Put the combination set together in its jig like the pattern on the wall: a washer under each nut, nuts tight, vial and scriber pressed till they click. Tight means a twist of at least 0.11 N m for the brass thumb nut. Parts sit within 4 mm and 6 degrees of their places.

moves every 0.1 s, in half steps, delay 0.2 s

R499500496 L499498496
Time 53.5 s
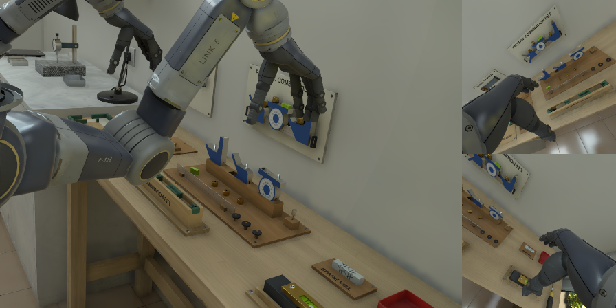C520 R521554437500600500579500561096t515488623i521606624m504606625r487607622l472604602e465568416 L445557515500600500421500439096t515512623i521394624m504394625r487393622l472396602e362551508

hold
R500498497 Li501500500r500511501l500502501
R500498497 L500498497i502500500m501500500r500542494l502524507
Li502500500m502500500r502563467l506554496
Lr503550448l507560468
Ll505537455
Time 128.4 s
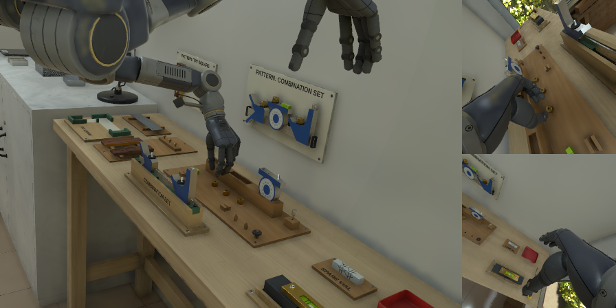C520 R532527418500600500583500556096t515488623i521606624m504606625r487607622l472604602e480505460 L499624543501600500443500582025t515473625i524433626m506433626r490460566l478461560e416561541

L497520500
L497530500
L499534498
L499530498501500502500
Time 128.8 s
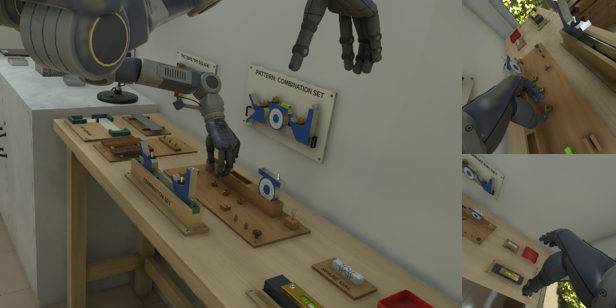C520 R533527418500600500583500556096t515488623i521606624m504606625r487607622l472604602e480505460 L499627544501600500443500582025t515474625i524433625m506433626r490460566l479461560e417562540

L499522498
L499510498500500500500
hold
L497498497
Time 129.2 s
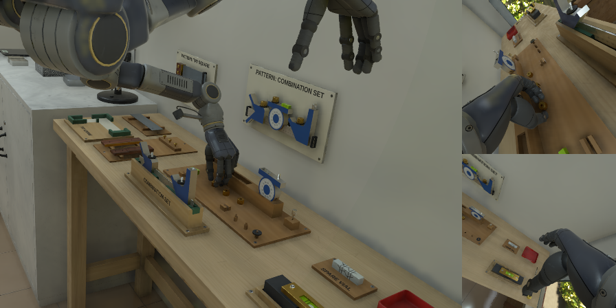C520 R533527418500600500583500556096t515488623i521606624m504606625r487607622l472604602e480505460 L499633544500600501443499582025t515474625i524433625m506433626r490460566l479461560e419563538

hold
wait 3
L499496496
hold
hold
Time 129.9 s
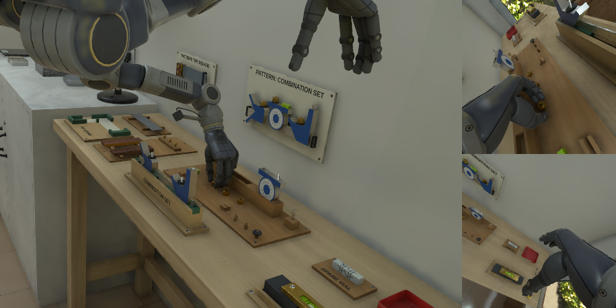C520 R533527418500600500583500556096t515488623i521606624m504606625r487607622l472604602e480505460 L499634544500600500443500582025t515474625i524433625m506433626r490460566l479461560e419564538

hold
Lt500494500i500504500m500505500
hold
Lt500494500i500505500m500506500
Lt500495500i500505500m500505500
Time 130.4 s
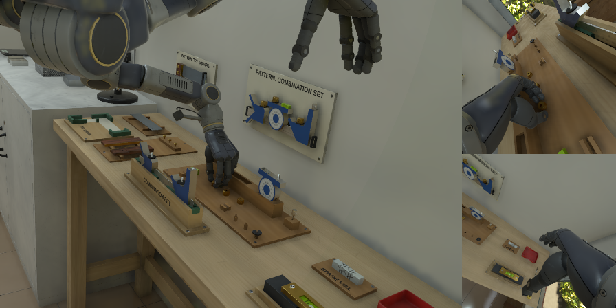C520 R533527418500600500583500556096t515488623i521606624m504606625r487607622l472604602e480505460 L499634543500600500443500582020t515471625i524435625m506435626r490460566l479461560e419564538

Lt500499499i500501500m500501499
Lt500494498i500501499m500502498r500500499l500500499
Lt501490497i499503499m500504498r500500497l500500497
Lt501491498
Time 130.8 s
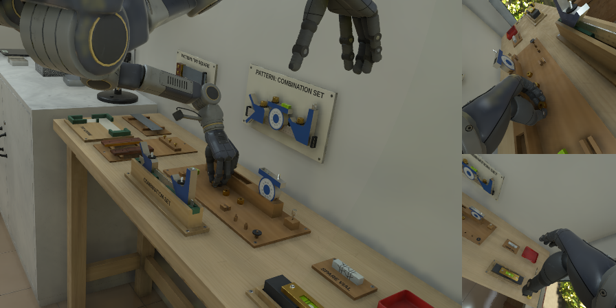C520 R533527418500600500583500556096t515488623i521606624m504606625r487607622l472604602e480505460 L499634543500600500443500582013t515467625i524439625m506439625r490460566l479461560e419564538

L497492497t500493498r500500497l501500497
L497478497r500500497e498488510
L496470498500496500500r500500497l501499498
L490468498500486500500r500500497l500500498
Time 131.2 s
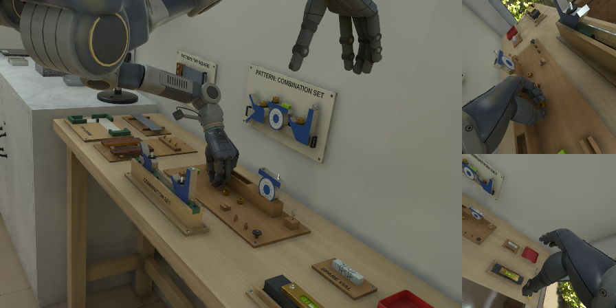C520 R533527418500600500583500556096t515488623i521606624m504606625r487607622l472604602e480505460 L499633543500600500444500583011t515465624i524439625m506440625r490460563l479461556e419564538

L479470494500472500500
L465470490500454500500r500499497l500500498
L459472488500442500500
L457470486500438500500e405522501
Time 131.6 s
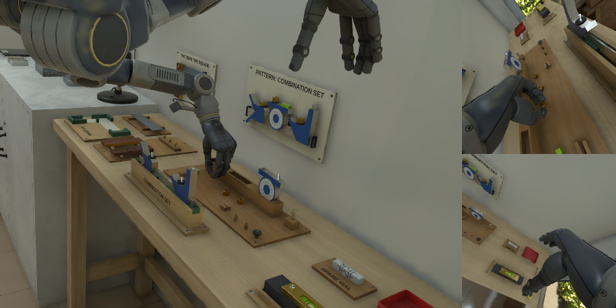C520 R533527418500600500583500556096t515488623i521606624m504606625r487607622l472604602e480505460 L496626543500600500431499573011t515465624i523439625m506440625r490460560l479460554e411564541

L460470483500436500500r499499498l500499498e415516495
L462472485500436500500e426516489
L463472484499438498500
L462474485497438500500r500498499l500499499
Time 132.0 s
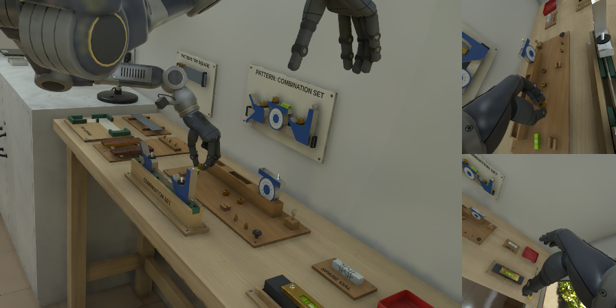C520 R532527418500600500583500556096t515488623i521606624m504606625r487607622l472604602e480505460 L487620540500600501406499534011t515465624i523439625m506440625r490459557l479459552e389569542

L462474485498438501500
L460474486501438502500
L457476486500436500500
L457476486500436500500
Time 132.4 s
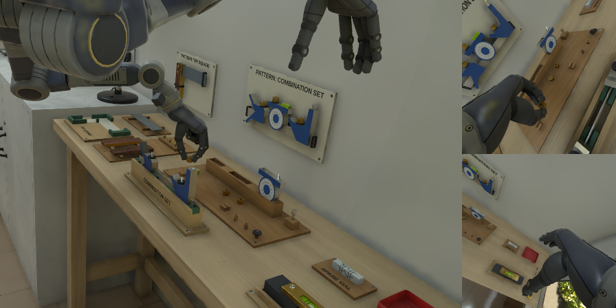C520 R533527418500600500583500556096t515488623i521606624m504606625r487607622l472604602e480506460 L479615538500600500401500488011t515465624i523439625m506440625r490457556l478458551e377575535

L454476486498436501500
L454478486500436503500e505530459
L454480486500438503500e513526466
L454480486500438503500e520526468
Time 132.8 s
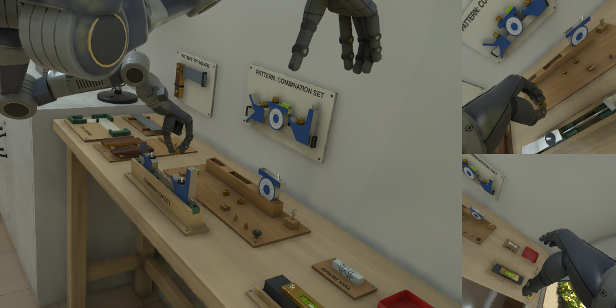C520 R533527418500600500583500556096t515488623i521606624m504606625r487607622l472604602e480506460 L470609535501600500418501443011t515465624i523439625m506440625r490457556l478458551e373584524

L454482486500438503500e527524470
L457484486500442503500e531518477
L464488488500452503500e528514484
L474492490500466503500e525508492
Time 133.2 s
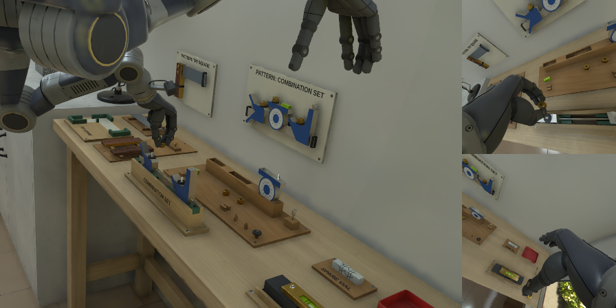C520 R533527418500600500583500556096t515488623i521606624m504606625r487607622l472604602e480506460 L460605532501600500452500412011t515465624i523439625m506440625r490457556l478458551e376589516

L484496493500480503500
L492498496
hold
L499500498501500502500
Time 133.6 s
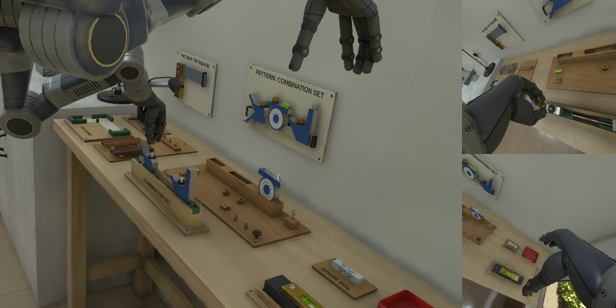C520 R533527418500600500583500556096t515488623i521606624m504606625r487607622l472604602e480506460 L456603531500600500473500404011t515465624i523439625m506440625r490457556l478458551e381591513

L499500498
hold
hold
hold
L499504496
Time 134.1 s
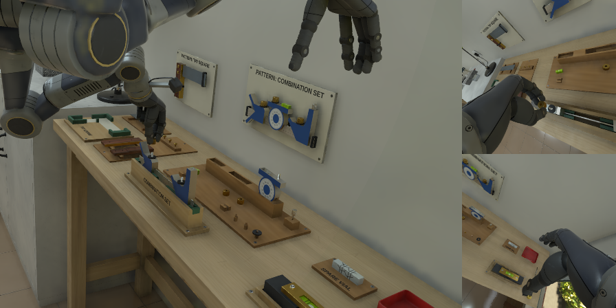C520 R533527418500600500583500556096t515488623i521606624m504606625r487607622l472604602e480506460 L456603531500600500473500404011t515465624i523439625m506440625r490457556l478458551e381591514

L499508496
L499510496
L501510494
L501510494
L500510497
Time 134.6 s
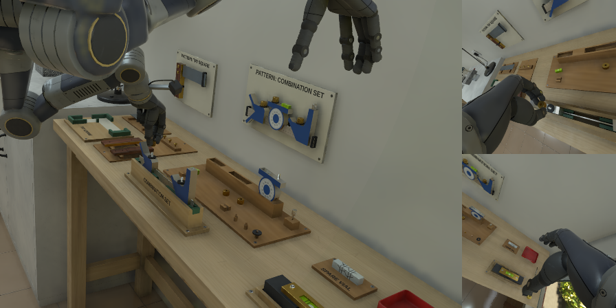C520 R533527418500600500583500556096t515488623i521606624m504606625r487607622l472604602e480506460 L456605531500600500473500404011t515465624i523439625m506440625r490457556l478458551e380592513

L499512498
L499510498
L499510498
L497510497t499494498i500504498
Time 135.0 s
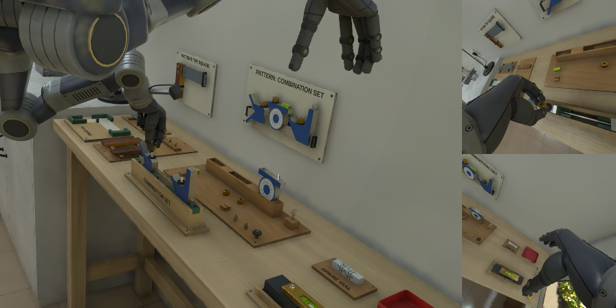C520 R533527418500600500583500556096t515488623i521606624m504606625r487607622l472604602e480506460 L456607530500600500473500404011t515465624i523439625m506440625r490457556l478458551e379592511

L497510497
L499510498
L499510498
hold
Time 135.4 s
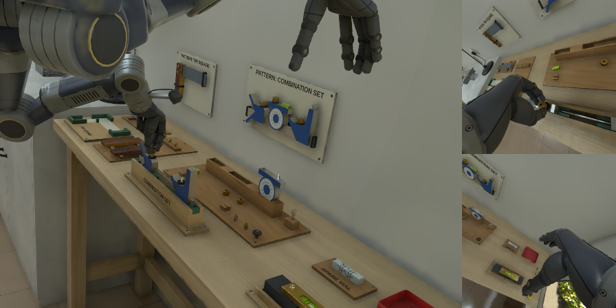C520 R533527418500600500583500556096t515488623i521606624m504606625r487607622l472604602e480506460 L456610530500600500473500404011t514466624i524440625m506440625r490457556l478458551e378593510

hold
hold
L498498501500540500500t501491497m500505498e455478527
L498500501499582498500t502490497i499504499
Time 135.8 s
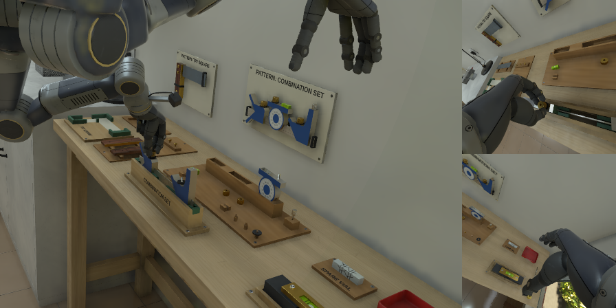C520 R533527418500600500583500556096t515488623i521606624m504606625r487607622l472604602e480506460 L456611530500600500473500404011t514466624i524440624m506440625r490457556l478458551e377593509

L496500501500600500500
L496500498500604500500t500491498i499505499
L496500498499604498500
L497500497499602498500
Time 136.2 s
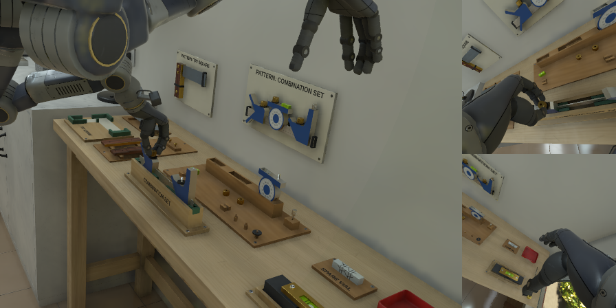C520 R533527418500600500583500556096t515488623i521606624m504606625r487607622l472604602e480505460 L456611530499600500431500428010t516465624i524439625m506441625r490457556l478458551e363584518

L499500498500596500500
L500500500500590500500
L500500500499586498500
L500500500499586498500
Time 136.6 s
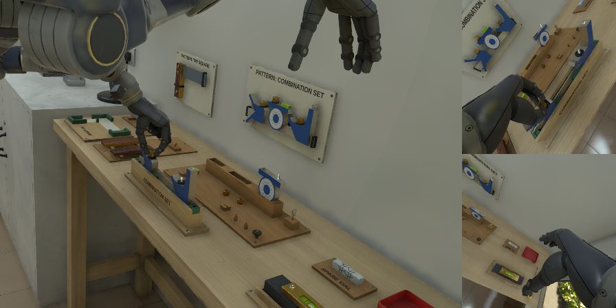C520 R533527418500600500583500556096t515488623i521606624m504606625r487607622l472604602e480506460 L456612530499600500400499494010t516465624i524439625m506441625r490457556l478458551e352561535

L500500500499590498500
L500500500500596500500t498492497
L502500499500604500500
L500500497500608500500
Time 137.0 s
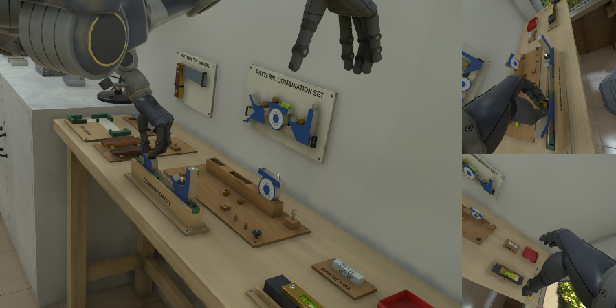C520 R533527418500600500583500556096t515488623i521606624m504606625r487607622l472604602e480506460 L456612531500600500417500555010t517465624i524439625m506441625r490457556l478458551e360551545

L500500497500608500500e608480530
L500500497500608500500
L500500497500608500500e612476513
L500500497500608500500
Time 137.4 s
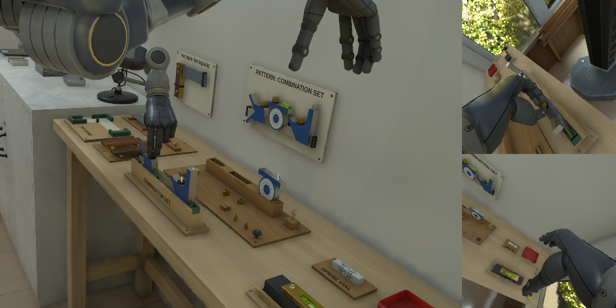C520 R533527418500600500583500556096t515488623i521606624m504606625r487607622l472604602e480506460 L456612531500600500480500598010t516465624i524439625m506441625r490457556l478458551e379549551

L500500497501606502500e600470498
L499500496501606502500
L499500496503606500500e578466490
L500500497500574500500e556466493
